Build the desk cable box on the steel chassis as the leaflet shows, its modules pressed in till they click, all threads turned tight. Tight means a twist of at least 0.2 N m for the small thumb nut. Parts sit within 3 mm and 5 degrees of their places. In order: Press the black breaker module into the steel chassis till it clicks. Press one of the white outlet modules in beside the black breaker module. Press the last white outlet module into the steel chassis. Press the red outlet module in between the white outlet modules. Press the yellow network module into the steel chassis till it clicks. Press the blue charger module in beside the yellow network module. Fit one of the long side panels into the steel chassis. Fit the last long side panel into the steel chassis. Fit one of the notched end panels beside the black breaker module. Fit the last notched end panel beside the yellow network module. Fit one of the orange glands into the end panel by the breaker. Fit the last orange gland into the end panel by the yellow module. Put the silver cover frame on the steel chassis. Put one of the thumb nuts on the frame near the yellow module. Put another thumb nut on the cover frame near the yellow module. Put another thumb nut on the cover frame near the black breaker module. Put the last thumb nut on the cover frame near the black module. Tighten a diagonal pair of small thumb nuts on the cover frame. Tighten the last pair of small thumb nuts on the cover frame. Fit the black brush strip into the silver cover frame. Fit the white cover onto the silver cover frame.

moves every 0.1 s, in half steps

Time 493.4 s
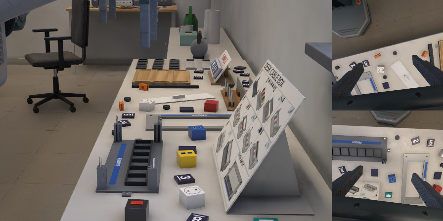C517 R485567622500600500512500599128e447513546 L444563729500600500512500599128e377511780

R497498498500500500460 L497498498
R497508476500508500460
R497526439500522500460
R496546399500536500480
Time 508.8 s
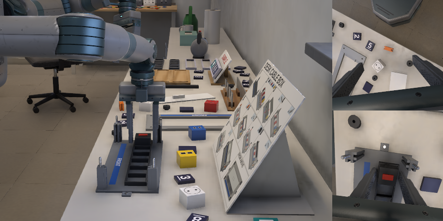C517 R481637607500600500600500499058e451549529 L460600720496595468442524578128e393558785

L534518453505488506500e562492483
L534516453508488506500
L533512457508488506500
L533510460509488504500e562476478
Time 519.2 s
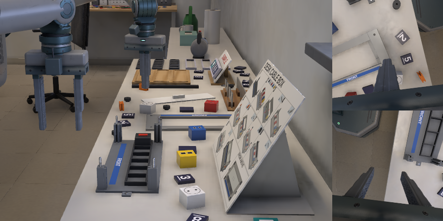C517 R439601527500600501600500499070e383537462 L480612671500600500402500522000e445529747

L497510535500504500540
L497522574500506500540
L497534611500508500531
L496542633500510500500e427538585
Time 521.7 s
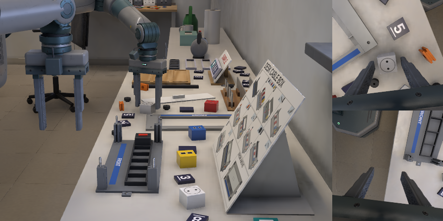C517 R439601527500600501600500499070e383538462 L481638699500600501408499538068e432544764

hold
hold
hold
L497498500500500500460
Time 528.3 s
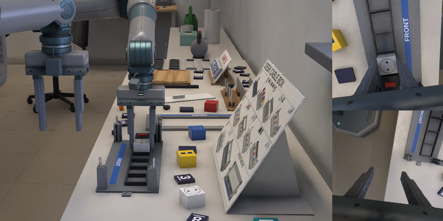C517 R439601526500600501600500499070e383537462 L481637594500600501400500501044e470541674

L498498503500500500514
hold
hold
hold
hold
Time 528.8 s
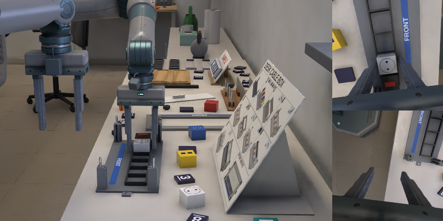C517 R439601527500600501600500499070e383537462 L481637594500600501400500501058e470541674

hold
R537506497500516500497 L497472500
R576514493500534500497 L497442505e495462504
R618524486500550500500 L493406527
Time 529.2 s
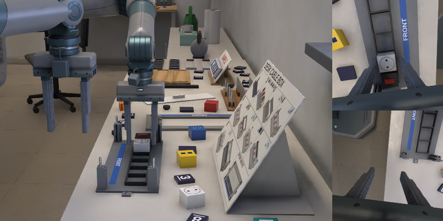C517 R446602526500600501599500489067e385537463 L480632595500600501400500501058e469539674

R639530484500560500500 L487390557
R652534480498566499500e595500546 L477396597
R656534481498568499500e599498554 L469416630500500500512
R659534481498570499500 L464438651
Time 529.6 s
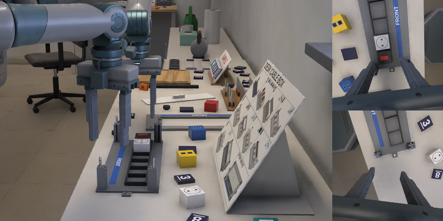C517 R466607523499600501591501459067e400537470 L478618606501600500400501501066e467527688

R659538481498570499500 L462452660
R659544481500570497500 L461460664e458474659
R654550480498568496500 L461464664e448478659
R644554480498566496500 L460470666e439486658
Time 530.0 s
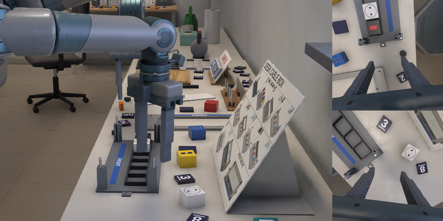C517 R494615519499600502566502425067e416539480 L472610634501600500400501501070e461522713

R632556484498560496500 L459472667e428496660
R605548487497552498500 L459474667e418504660
R580538491498540496500 L459474667e407512657
R551526494498526496500 L459472667e396518652
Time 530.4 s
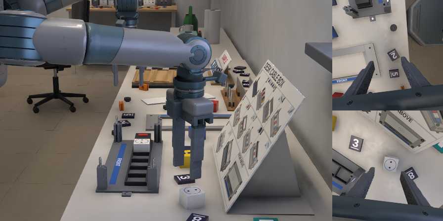C517 R511623517499600501544502410067e429544492 L466606661501600500400501501070e449521739

R528514495 L460474666e387524645
R512506497 L460474659502500501500e382532634
R506500499 L463476648e384538618
L469480626e398536594
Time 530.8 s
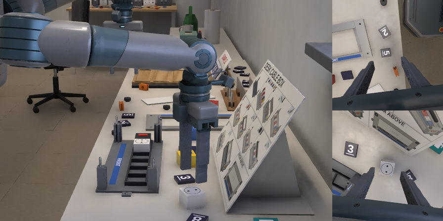C517 R513624516500600501540501408067e431545494 L461602685501600499400501501070e430525762

L476486599
R498500499500500500500 L485492563
R498500499 L491496530502500501500
hold
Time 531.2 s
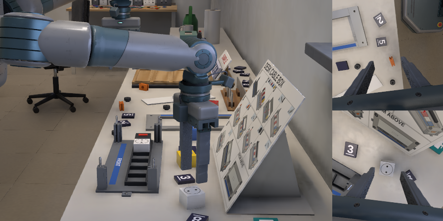C517 R514624516500600501540501408067e431545495 L459601695501600499400501501070e419530771

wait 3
L497498500
hold
L498498499
hold
hold
R494522501500502500500
R493546503
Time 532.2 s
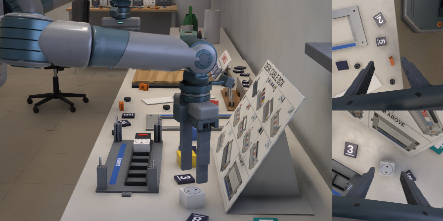C517 R514625516500600501540501408067e431546495 L459601695501600500400501501070e419530771

R493566503
R494566501
R497556500
R497542500
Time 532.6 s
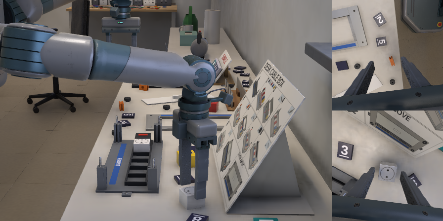C517 R513635517500600501539501408067e432551495 L459601695501600500400501501070e419530771

R497526500498500499500
hold
hold
hold
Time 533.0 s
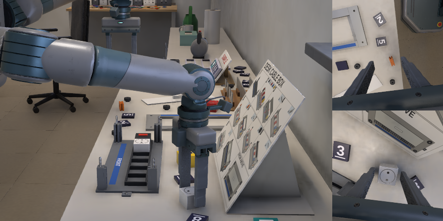C517 R513638517500600500539500408067e432553495 L459601695501600500400501501070e419530771

hold
R498498499500500500460
R498498499500500500460
R498498499500500500460
R497498500500500500460
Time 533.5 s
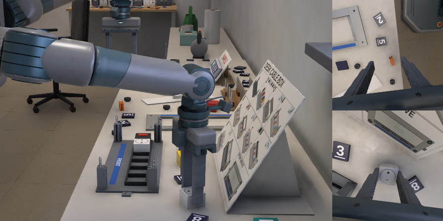C517 R513638517500600500539500408044e432553495 L459601695501600500400501501070e419530771

R497498500500500500490
R497498500500500500490
R497498500500500500490
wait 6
R499498502
hold
hold
R498474499
R496448502500496500500
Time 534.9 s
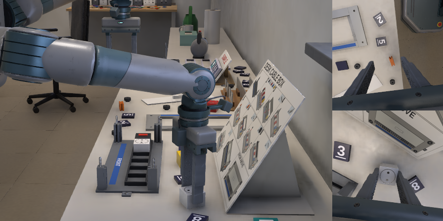C517 R513637517500600500539500408044e432552495 L459601695501600500400501501070e419530771

R491404513500480500500
R479372529500458500500
R462360557500442500500
R445370581500432500500
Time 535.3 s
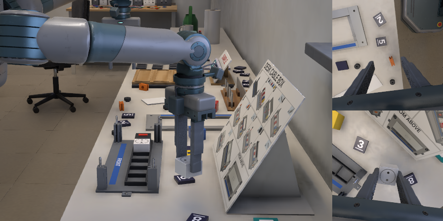C517 R511621521501600500554500416044e430544493 L459601695501600500400501501070e419530771

R427406610502430501500e488444496
R415444629500428503500
R407484640500428503500
R405512646500428503500
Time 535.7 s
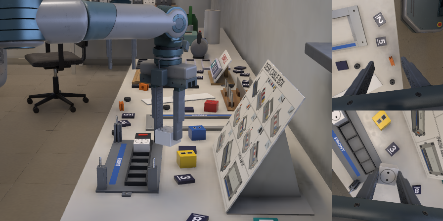C517 R497610542501600499585499447044e428536492 L459601695501600500400501501070e419530771

R404530648502428501500
R405546643502428501500
R417570623502430501500
R434590596500438503500e534544534
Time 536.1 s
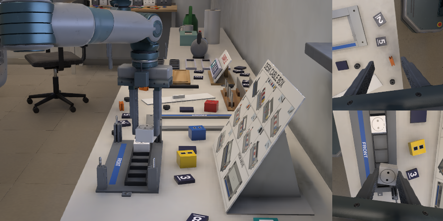C517 R485616562501600499598499479044e431538496 L459601695501600500400501501070e419530771

R457594560500456503500e529548528
R478582531e517542514
R490556510502490501500
R495534504503496500500
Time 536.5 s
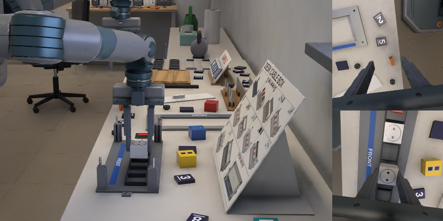C517 R480630569500600499600500498044e435545499 L459601695501600500400501501070e419530771

hold
hold
R498502499
R498500499
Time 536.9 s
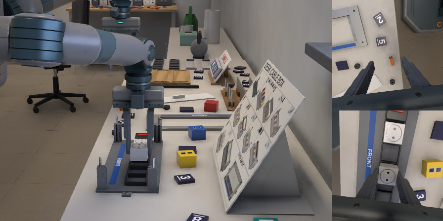C517 R480631569500600500600500498044e435546499 L459601695501600500400501501070e419530771

hold
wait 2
R497504498
R497510498
R497518498
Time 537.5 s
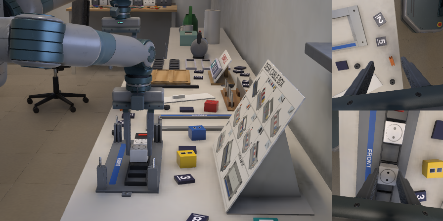C517 R480633569500600500600500498044e435547499 L459601695501600500400501501070e419530771

R497522498
R498526499
R498526499
R497526498
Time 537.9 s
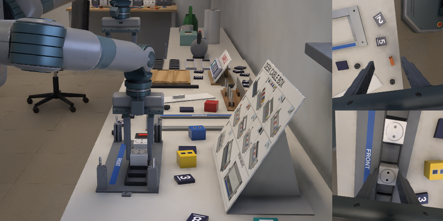C517 R480636569500600500600500498044e435549499 L458601695501600500400501501070e419530771

R497524498 L498498499
R497522498
hold
R497504498
R497496498
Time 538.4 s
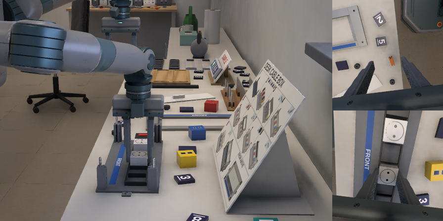C517 R480637569500600500600500498044e435550499 L458601695501600500400501501070e419530771

R497494498
hold
hold
R498496499
R498498499500500500514
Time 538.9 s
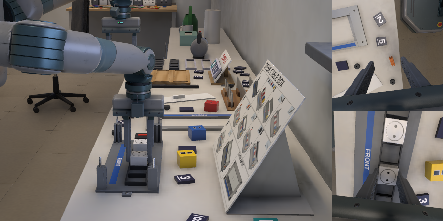C517 R480637569500600500600500498044e435550499 L459601695501600500400501501070e419530771

R498500499
hold
hold
hold
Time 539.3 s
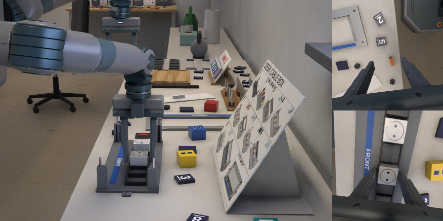C517 R480637569500600500600500498058e435550499 L459601695501600500400501501070e419530771

hold
R497470500 L538510505500482500497
R495442497 L581520511500464500497
R481406482e480446480 L622534518500444500500e552500466
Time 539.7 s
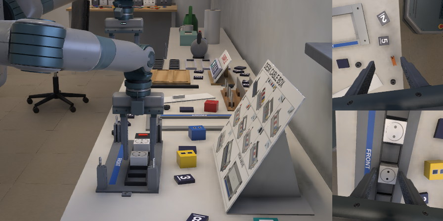C517 R480634569500600500600500498058e435548499 L463602696500600500400500494067e421530770

R462392460e460436459 L644542522500434500500e560498457
R434394434 L657544524500428500500
R411412412500500500512 L662544525501426498500
R397430397 L665544524501424498500
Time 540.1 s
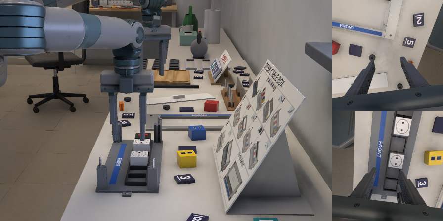C517 R474620563501600500600499498058e426539490 L484608699499600499407499463067e431530762

R390440389 L666546523501424496500
R388442388 L666546523501424496500e586518417
R388444388 L665546524501424496500
R392446393 L659542525501428496500
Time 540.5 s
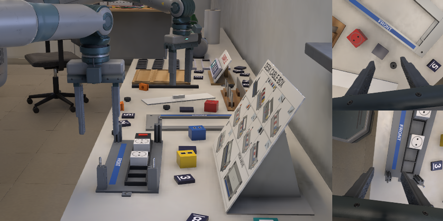C517 R455609544501600500600499498070e406536474 L513617703499600499434498425067e444533750

R397452400e371500433 L649540523502432497500
R414460417 L622532518502444497500
R432468434 L591524513502456497500
R456480459 L559516507501472496500
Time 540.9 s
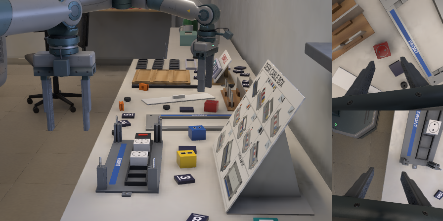C517 R441602530501600500600499498070e386537464 L534623706498600499462499408067e455539735

L535508506
L518504503501494496500
hold
hold
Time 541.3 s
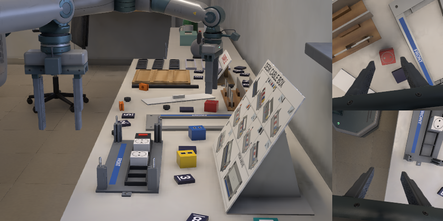C517 R439601527500600500600500498070e383537462 L538624707500600500468500405067e458541732

hold
L497496500
hold
hold
L497500500500522500500
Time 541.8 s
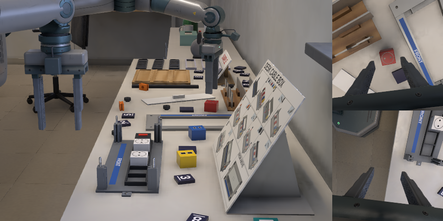C517 R439601527500600500600500498070e383537462 L538624707501600500468500405067e458541732

L497500500500548500500
L497502500500572500500
L497504500500586500500
L498504499500590500500
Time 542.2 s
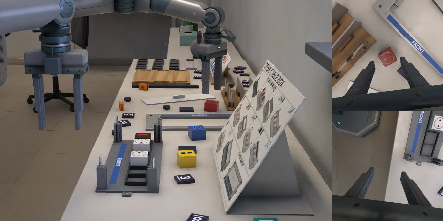C517 R439601527500600500600500498070e383537462 L538624707500600500435500424067e458542732

L498506499500590500500
L499506502500588500500
L499506502500588500500
L497504500500584500500e507506490
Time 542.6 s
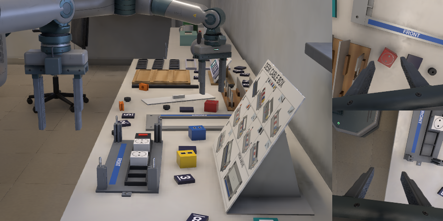C517 R439601527500600500600500498070e383537462 L539626707500600500407500463067e458544732

L497506500500582500500
L498508499500576500500
L498510499500572500500
L498518499500566500500
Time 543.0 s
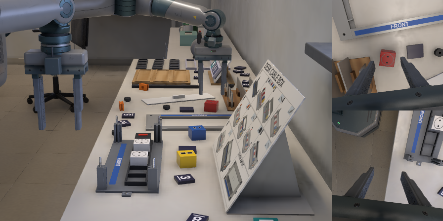C517 R439601527500600500600500498070e383537462 L539627707500600500400500505067e458545732

L497526500500558500500
L497538500501540498500
L499548502
L497550500
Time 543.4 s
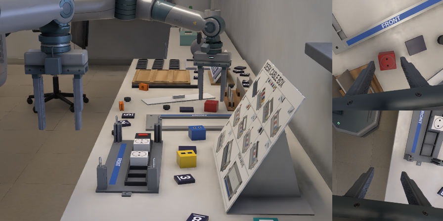C517 R439601527500600500600500498070e383537462 L538634707500600500403500526067e458548732

L497544500500502500500
L497528500
L497514500500500500460
L498504499500500500460
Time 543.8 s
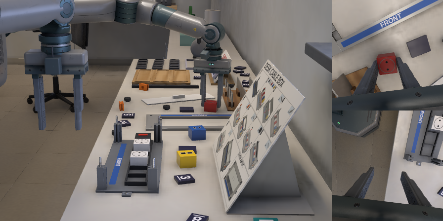C517 R439601527500600500600500498070e383537462 L538638707500600500404500526046e459551731

L498500499500500500460
L497500500500500500490
L497500500500500500490
L497500500500500500490
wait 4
L497476500
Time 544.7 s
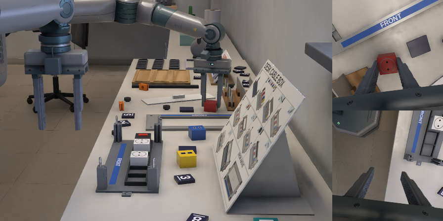C517 R439601527500600500600500498070e383537462 L538638707500600500404500527044e459551731

L496450495
L487414473500498500500
L473392444500494500500
L454398406500492500500e495434497
